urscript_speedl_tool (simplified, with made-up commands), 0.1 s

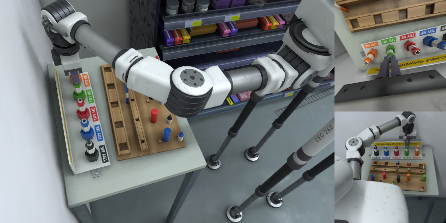R -214 662 560, 1 100 0, 33 0 -94, 7. Base. Camera 776, 9 82 56, 99 -11 0

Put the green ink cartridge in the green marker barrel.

speedl(in_tool([0.000, -0.001, 0.007, 0.00, 0.00, 0.00]), a=5)
rq_move(244)
set_base([0.000, 0.000, 0.00])
